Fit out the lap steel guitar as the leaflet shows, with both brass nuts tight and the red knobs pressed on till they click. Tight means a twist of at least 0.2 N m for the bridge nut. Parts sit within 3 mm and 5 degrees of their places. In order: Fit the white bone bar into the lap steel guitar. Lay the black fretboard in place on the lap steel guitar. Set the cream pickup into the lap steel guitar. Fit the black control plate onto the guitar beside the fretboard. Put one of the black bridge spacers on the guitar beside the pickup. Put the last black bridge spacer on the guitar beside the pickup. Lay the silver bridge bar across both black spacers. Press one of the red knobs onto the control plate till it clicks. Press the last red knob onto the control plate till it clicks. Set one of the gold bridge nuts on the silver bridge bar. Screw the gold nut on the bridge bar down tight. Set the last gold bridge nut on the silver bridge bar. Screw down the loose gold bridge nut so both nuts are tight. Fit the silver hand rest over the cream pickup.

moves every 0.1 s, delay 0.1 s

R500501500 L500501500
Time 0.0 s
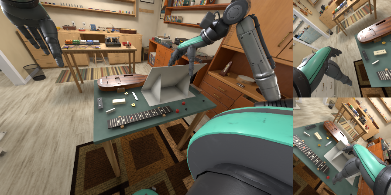C539 R540542353500600499441501580096t515488623i521606624m504606625r487607622l472604602e604551297 L432531327500600499560499420096t515512623i521394624m504394625r487393622l472396602e406513238 E463533

E510499
E536497
E569495
L500501499 E599493
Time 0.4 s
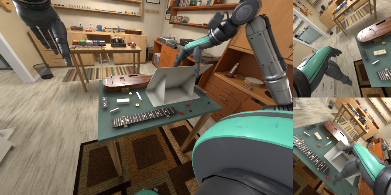C539 R561542344500600499455501589096t515488623i521606624m504606625r487607622l472604602e615551278 L450531337500600499545499411096t515512623i521394624m504394625r487393622l472396602e409513254 E473532

E613492
E608492
E584494
hold
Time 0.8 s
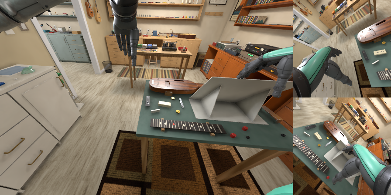C539 R602542310500600499493501600096t515488623i521606624m504606625r487607622l472604602e626551228 L497531346500600499507499400096t515512623i521394624m504394625r487393622l472396602e427514286 E495530

hold
hold
hold
hold
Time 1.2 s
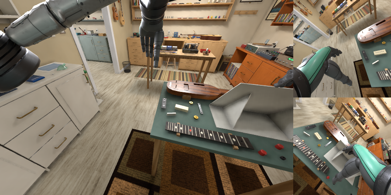C538 R609542302500600499501501600096t515488623i521606624m504606625r487607622l472604602e625551218 L506531346499600499499499400096t515512623i521394624m504394625r487393622l472396602e432514291 E500530

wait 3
L501501499500500498500
L502502499499499495500
L503503498498499491500e492498498
L505503496496498486500e489496497
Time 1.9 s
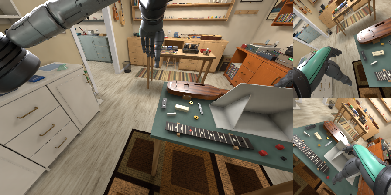C538 R609543302500600499501501600096t515488623i521606624m504606625r487607622l472604602e625551218 L508532345509600497500497400096t515512623i521394624m504394625r487393622l472396602e430514291 E500530

L507502494495497482500e484499496
L508502492493496478500e481502496
L509499490490494473500e476503494
L509496487487492469500e473503492
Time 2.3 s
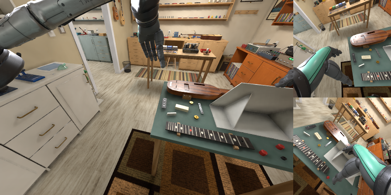C538 R609542302500600499501501600096t515488623i521606624m504606625r487607622l472604602e625551218 L513531341543589487505484401096t515512623i521394624m504394625r487393622l472396602e422515289 E500530

L509492483483490466500e471503490
L507487481478489463500e468505487
L503481480474487460500e465506484
L498475481469484457500e464507481
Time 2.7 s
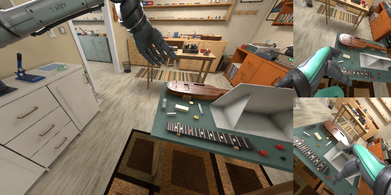C539 R609542302500600499501501600096t515488623i521606624m504606625r487607622l472604602e625551218 L517522332586546477504449414096t515512623i521394624m504394625r487393622l472396602e408517284 E500530

L492466483464483455500e463506477
L483464487459482453500e464510475
L474461492454481451500e464511471
Re500498502 L463463499450481449500e465513468
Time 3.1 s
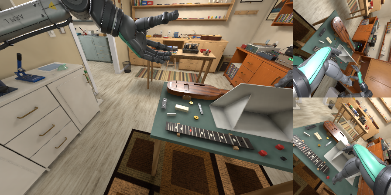C538 R609543302500600499501501600096t515488623i521606624m504606625r487607622l472604602e625551218 L510504329595469500472414457096t515512623i521394624m504394625r487393622l472396602e392522273 E500530

Re500498503 L452466507447482448500e467513465
L442476513444483446500e469515463
L433488517443483444500
L425501519443482442500
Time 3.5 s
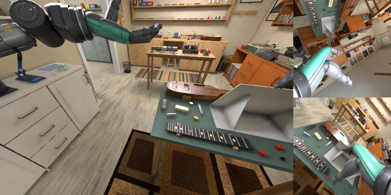C538 R609543302500600499501501600096t515488623i521606624m504606625r487607622l472604602e625552219 L486494336552436557422438502096t515512623i521394624m504394625r487393622l472396602e379528257 E500530

L417516520445481441500
L410528520450479440500
L405539518455475442500
L403547511461472445500
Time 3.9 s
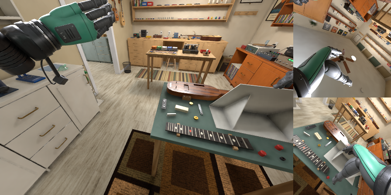C538 R609543302500600499501501600096t515488623i521606624m504606625r487607622l472604602e625552219 L446506346485484598403521489096t515512623i521394624m504394625r487393622l472396602e371535238 E500530

L405554501465470449500e494511460
L412559490468469453500e496511463
Re501496499 L423563479470469456500e498511466
L435562470472470460500e500509469
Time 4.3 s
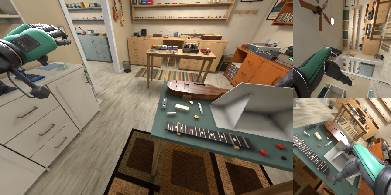C539 R609542302500600499501501600096t515488623i521606624m504606625r487607622l472604602e625551218 L404535339457558569460557428096t515512623i521394624m504394625r487393622l472396602e369539221 E500530

L447560462474471464500e502509471
L459557457476473467500
L470550457479475471500
L478542458480478475500
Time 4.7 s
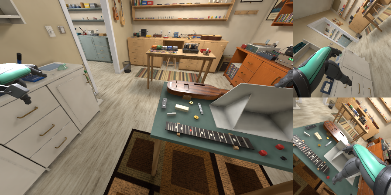C538 R609542302500600499501501600096t515488623i521606624m504606625r487607622l472604602e626551218 L389559320475592529516534407096t515512623i521394624m504394625r487393622l472396602e371542208 E500530

L484535461482481479500
L489528465485484483500
L494522471488488486500e503506489
L497516477490491489500
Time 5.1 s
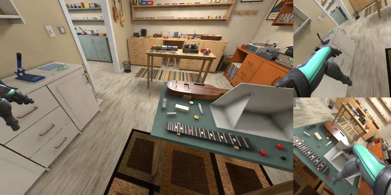C538 R609542302500600499501501600096t515488623i521606624m504606625r487607622l472604602e625551218 L385570306493599508540510409096t515512623i521394624m504394625r487393622l472396602e373544200 E500530

L498511483492493493500
L499508490495496496500
L500504496
hold
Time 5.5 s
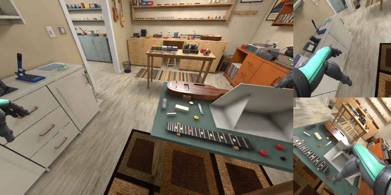C538 R609543302500600499501501600096t515488623i521606624m504606625r487607622l472604602e625551218 L385573301500600500546500411096t515512623i521394624m504394625r487393622l472396602e374545199 E500530

L500501500500500500500
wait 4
L499502501
hold
L500501500
hold
hold
B500501499
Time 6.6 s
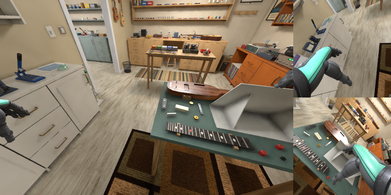C538 R609543302500600499501501600096t515488623i521606624m504606625r487607622l472604602e625551218 L385573301500600500546500411096t515512623i521394624m504394625r487393622l472396602e374545199 E500530

B502504495
B504509488
B507515480
B510521472
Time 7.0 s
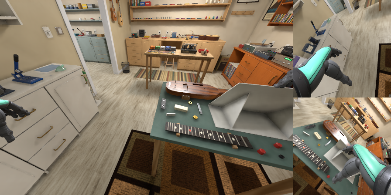C538 R609543302499600500501500600096t515488623i521606624m504606625r487607622l472604602e625551218 L385573301500600500546500411096t515512623i521394624m504394625r487393622l472396602e373545199 E500530

B513527466
B515532459
B518536452
B520540446
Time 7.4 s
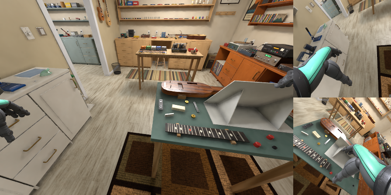C538 R609543302500600500501500600096t515488623i521606624m504606625r487607622l472604602e627551220 L385573301500600500546500411096t515512623i521394624m504394625r487393622l472396602e376545196 E500530

B522545441
B524549436
B527552431
B529555427
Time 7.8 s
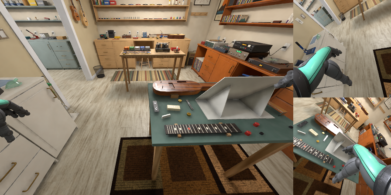C538 R609543302500600500501500600096t515488623i521606624m504606625r487607622l472604602e625551219 L385573301500600500546500411096t515512623i521394624m504394625r487393622l472396602e374545199 E500530

B531557423
B532559420
B532561417
B533563416
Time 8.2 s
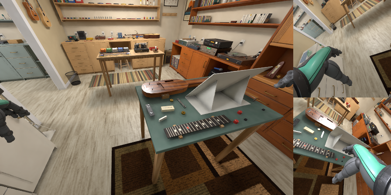C538 R609543302500600500501500600096t515488623i521606624m504606625r487607622l472604602e629551221 L385573301500600500546500411096t515512623i521394624m504394625r487393622l472396602e377545194 E500530

B534563415
B534563415
B533563415
B533563416
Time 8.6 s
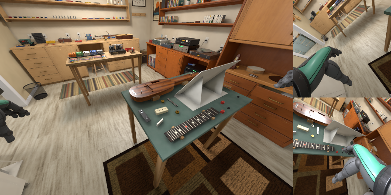C538 R609543302500600500501500600096t515488623i521606624m504606625r487607622l472604602e626551218 L385573301500600500546500411096t515512623i521394624m504394625r487393622l472396602e374545199 E500530

B533562417
B532560420
B530557423
B528554427
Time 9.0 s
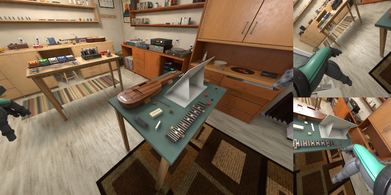C537 R609542306500600501501499600096t515488623i521606624m504606625r487607622l472604602e626549227 L385573305500600502547501411096t515512623i521394624m504394625r487393622l472396602e373545210 E500530

B528552430
B526550435
B523546439
B520541445
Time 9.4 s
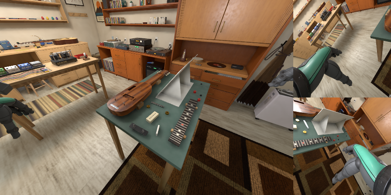C538 R609543307500600499501501600096t515488623i521606624m504606625r487607622l472604602e629548226 L385574306500600500546500411096t515512623i521394624m504394625r487393622l472396602e375544204 E500530

B517536451
B515532458
B513527465
B510522472
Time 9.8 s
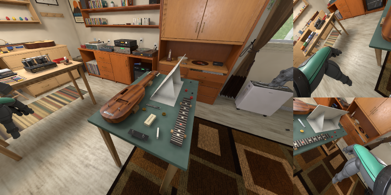C538 R609543307500600499501501600096t515488623i521606624m504606625r487607622l472604602e628548225 L385574306500600500546500411096t515512623i521394624m504394625r487393622l472396602e374544206 E500530

B507516479
B505511486
B502505493
B500503498
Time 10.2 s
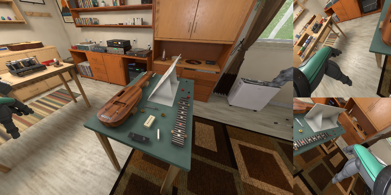C538 R609543307500600500501500600096t515488623i521606624m504606625r487607622l472604602e626548225 L385574306500600500546500411096t515512623i521394624m504394625r487393622l472396602e373544208 E500530

B500504498
B501509495
B501514492
B502519489
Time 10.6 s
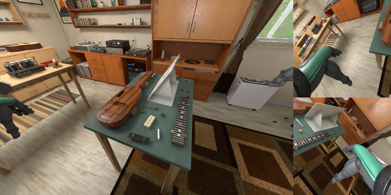C537 R609543307499600500501500600096t515488623i521606624m504606625r487607622l472604602e625548225 L385573306500600500546500411096t515512623i521394624m504394625r487393622l472396602e371544208 E500530

B502523487
B502527485
B502531483
B503535480
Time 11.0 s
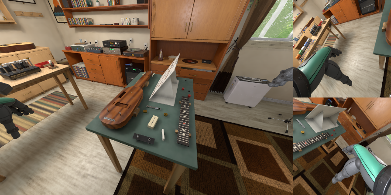C537 R609543307500600500501500600096t515488623i521606624m504606625r487607622l472604602e625548225 L385573306500600500546500411096t515512623i521394624m504394625r487393622l472396602e372544208 E500530

B504539478
B504542476
B505545474
B505548473
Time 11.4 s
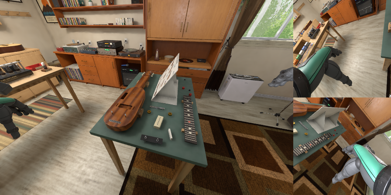C537 R609543307500600500501500600096t515488623i521606624m504606625r487607622l472604602e628548226 L385573306500600500546500411096t515512623i521394624m504394625r487393622l472396602e375544207 E500530

B505551471
B505554469
B506557468
B506559467
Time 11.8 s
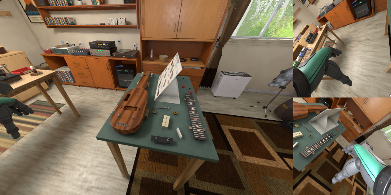C537 R609543307500600500501500600096t515488623i521606624m504606625r487607622l472604602e629548226 L385573306500600500546500411096t515512623i521394624m504394625r487393622l472396602e375544207 E500530

B506560466
B506562464
B507563464
B507564463
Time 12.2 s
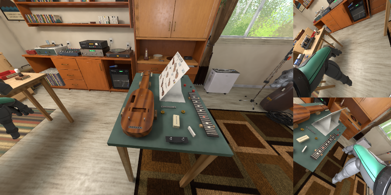C538 R612541305501600499501501600096t515488623i521606624m504606625r487607622l472604602e636549222 L389575303501600500546499411096t515512623i521394624m504394625r487393622l472396602e383543202 E500530

B507564463
B506565462
B507565463
B507566463
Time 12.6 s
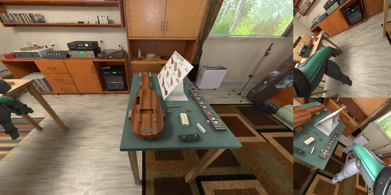C538 R613542304500600500501500600096t515488623i521606624m504606625r487607622l472604602e633550222 L389573303500600501546500411096t515512623i521394624m504394625r487393622l472396602e380544203 E500530

B507566463
B507565464
B507563464
B506561465
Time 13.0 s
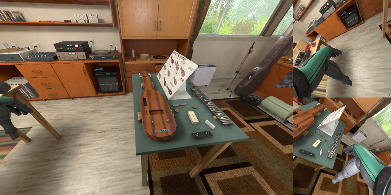C538 R613542304500600500501500600096t515488623i521606624m504606625r487607622l472604602e633550222 L389573303500600500546500411096t515512623i521394624m504394625r487393622l472396602e380543203 E500530

B506560466
B506559467
B506556468
B505553469
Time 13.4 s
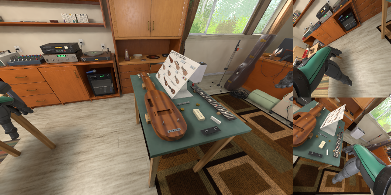C538 R613542304500600500501500600096t515488623i521606624m504606625r487607622l472604602e630550221 L389573303500600500546500411096t515512623i521394624m504394625r487393622l472396602e377543205 E500530

B505551471
B505548473
B505543475
B504541476
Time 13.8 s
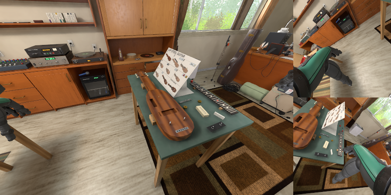C539 R609543302499600499501501600096t515488623i521606624m504606625r487607622l472604602e624549217 L385572301499600500546500411096t515512623i521394624m504394625r487393622l472396602e372543198 E500530

B503539478
B502535481
B502530483
B502526485
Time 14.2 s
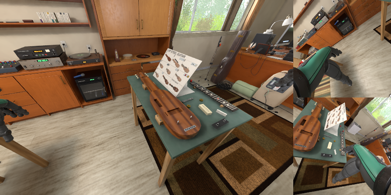C538 R609542302500600499501501600096t515488623i521606624m504606625r487607622l472604602e626549218 L385573301500600500546500411096t515512623i521394624m504394625r487393622l472396602e374544199 E500530

B502522487
B502518490
B501513493
B501509495
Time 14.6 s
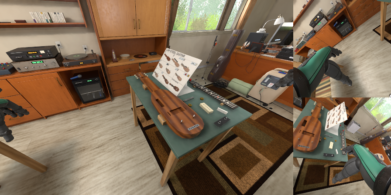C538 R609542302500600499501501600096t515488623i521606624m504606625r487607622l472604602e627549219 L385573301500600500546500411096t515512623i521394624m504394625r487393622l472396602e375544199 E500530

B500505497
B501502498
B503503497
B508507494
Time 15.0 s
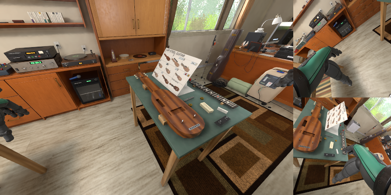C538 R609542302499600500501500600096t515488623i521606624m504606625r487607622l472604602e625549219 L385572301500600500546500411096t515512623i521394624m504394625r487393622l472396602e373544199 E500530

B512512490
B516516486
B519519482
B522522479
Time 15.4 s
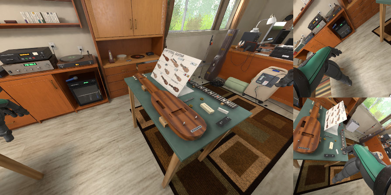C538 R609542302500600499501501600096t515488623i521606624m504606625r487607622l472604602e627549218 L385572301500600500546500411096t515512623i521394624m504394625r487393622l472396602e375544197 E500530

B525525476
B529528473
B533531470
B536534468
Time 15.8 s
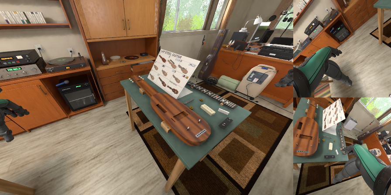C538 R609542302500600500501500600096t515488623i521606624m504606625r487607622l472604602e627549218 L385572301500600500546500411096t515512623i521394624m504394625r487393622l472396602e375544196 E500530

B538536466
B541539463
B543541461
B545542459
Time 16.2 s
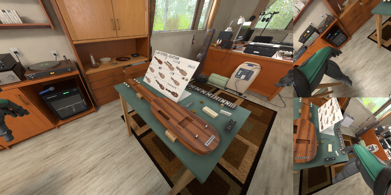C538 R609542302500600500501500600096t515488623i521606624m504606625r487607622l472604602e625549219 L385572301500600500546500411096t515512623i521394624m504394625r487393622l472396602e373544199 E500530

R499500501 B547543458
B548545456
B549547455
B550547454
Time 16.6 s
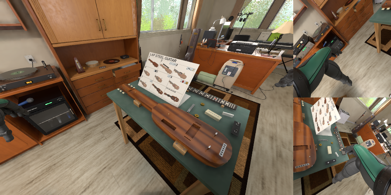C538 R609542302500600500501500600096t515488623i521606624m504606625r487607622l472604602e628549218 L385572301500600500546500411096t515512623i521394624m504394625r487393622l472396602e376544195 E500530

B551547454
B551548454
B551548454
B551547455
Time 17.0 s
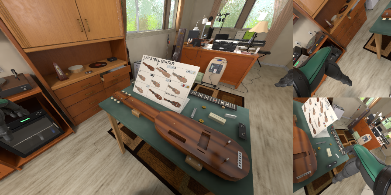C538 R609542302500600500501500600096t515488623i521606624m504606625r487607622l472604602e626549218 L385572301500600500546500411096t515512623i521394624m504394625r487393622l472396602e374544199 E500530

B550546455
B548546456
B547544457
B546543459
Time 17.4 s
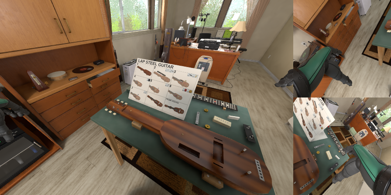C538 R609542302500600499501501600096t515488623i521606624m504606625r487607622l472604602e626549218 L385572301500600500546500411096t515512623i521394624m504394625r487393622l472396602e374544199 E500530

B544541460
B541540462
B539537465
B536535467
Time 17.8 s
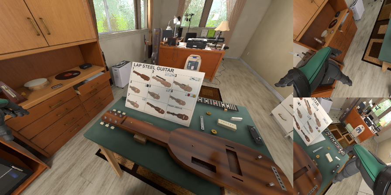C538 R609542302500600499501501600096t515488623i521606624m504606625r487607622l472604602e628549218 L385572301500600500546500411096t515512623i521394624m504394625r487393622l472396602e376544196 E500530

B533532469
B530529472
B527526475
B524523478
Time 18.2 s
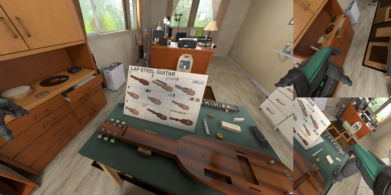C538 R609542302500600499501501600096t515488623i521606624m504606625r487607622l472604602e627549218 L385572301500600500546500411096t515512623i521394624m504394625r487393622l472396602e375544196 E500530

B520520482
B517516485
B513513488
B509509492
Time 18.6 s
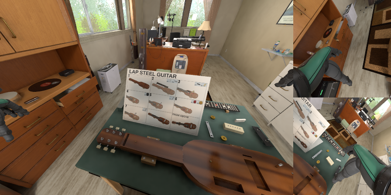C538 R609542302500600499501501600096t515488623i521606624m504606625r487607622l472604602e626549218 L385572301500600500546500411096t515512623i521394624m504394625r487393622l472396602e374544198 E500530

B505505496
hold
hold
hold
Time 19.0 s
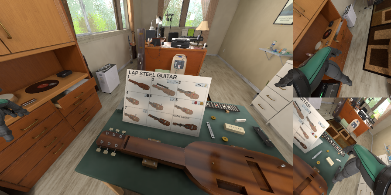C538 R609542302500600499501501600096t515488623i521606624m504606625r487607622l472604602e626549218 L385572301500600500546500411096t515512623i521394624m504394625r487393622l472396602e373544199 E500530

hold
hold
hold
hold
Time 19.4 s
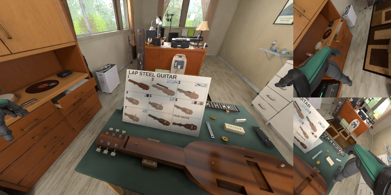C538 R609542302500600499501501600096t515488623i521606624m504606625r487607622l472604602e626549218 L385572301500600500546500411096t515512623i521394624m504394625r487393622l472396602e374544199 E500530

R500500501
R498501503500499500500
R496501505500498500500
R495502506500498501500e500501505
R495502507500497501500e500503507
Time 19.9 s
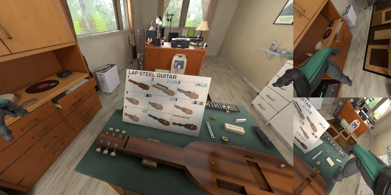C538 R607542304499600499499501600096t515488623i521606624m504606625r487607622l472604602e626548220 L385572301500600500546500411096t515512623i521394624m504394625r487393622l472396602e374544199 E500530

R494502509500497501500e500500508
R493503511500496501500e500499508
R492504512501496501500e500498507
R491504513501496500500e500498509
